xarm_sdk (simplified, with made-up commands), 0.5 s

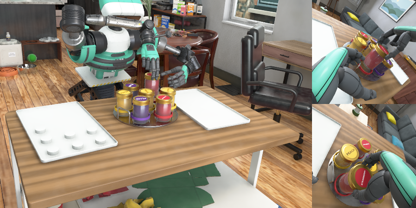R 521 -63 153, 2 -1 -100, 90 -44 2, 64, tips 16 8 124, 23 87 126, 5 87 125, -10 43 56, -22 42 51. L 476 63 109, -34 -91 -26, -94 35 -1, 82, tips 15 2 124, 22 -95 125, 4 -95 125, -12 -96 122, -28 -96 106. Base. Camera 1612 -965 580, -70 60 -37, 63 77 6
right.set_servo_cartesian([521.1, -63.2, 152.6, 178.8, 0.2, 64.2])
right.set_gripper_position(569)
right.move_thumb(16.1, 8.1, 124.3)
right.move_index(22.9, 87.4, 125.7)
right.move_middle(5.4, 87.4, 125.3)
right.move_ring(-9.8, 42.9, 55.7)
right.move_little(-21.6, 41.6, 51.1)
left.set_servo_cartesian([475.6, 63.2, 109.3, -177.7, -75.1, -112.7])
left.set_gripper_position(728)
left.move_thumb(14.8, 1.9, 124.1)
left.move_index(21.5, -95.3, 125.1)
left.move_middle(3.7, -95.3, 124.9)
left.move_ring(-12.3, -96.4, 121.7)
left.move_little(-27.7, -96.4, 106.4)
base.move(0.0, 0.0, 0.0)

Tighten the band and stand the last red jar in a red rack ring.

right.set_servo_cartesian([520.6, -62.8, 149.7, 178.7, 0.1, 64.2])
right.set_gripper_position(440)
right.move_thumb(15.9, 31.9, 121.3)
right.move_index(22.0, 75.9, 124.7)
right.move_middle(6.2, 75.1, 123.8)
right.move_ring(-9.9, 43.2, 55.3)
right.move_little(-21.0, 40.8, 51.9)
left.set_servo_cartesian([475.2, 63.2, 109.0, -177.6, -75.1, -112.7])
left.set_gripper_position(724)
left.move_thumb(14.7, 1.9, 124.1)
left.move_index(21.5, -95.5, 125.1)
left.move_middle(3.8, -95.5, 124.9)
left.move_ring(-12.4, -96.6, 121.7)
left.move_little(-27.9, -96.8, 106.3)
